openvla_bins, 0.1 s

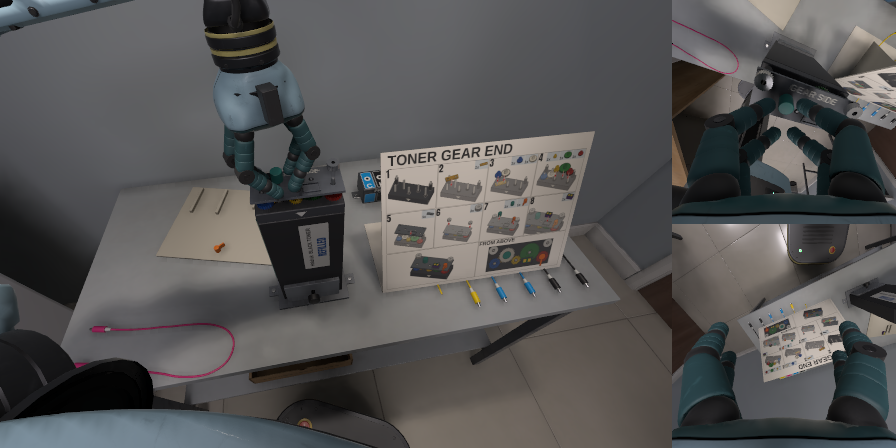R 319 -69 176, 0 61 79, -97 -20 15, 112, tips 19 -66 131, 19 66 131, -19 66 131, -19 -66 131. L -71 -57 361, 7 69 72, 87 -40 30, 21, tips 18 20 130, 19 -16 131, -19 -11 130, -19 11 130. Base. Camera 594, 0 -61 -79

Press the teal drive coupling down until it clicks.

128 128 128 128 128 128 255 128 128 128 128 128 128 128 128 128 128 128 128 128 128 128 128 128 128 49 128 128 129 128 128 128 128 127 129 128 129 129 128 128 128
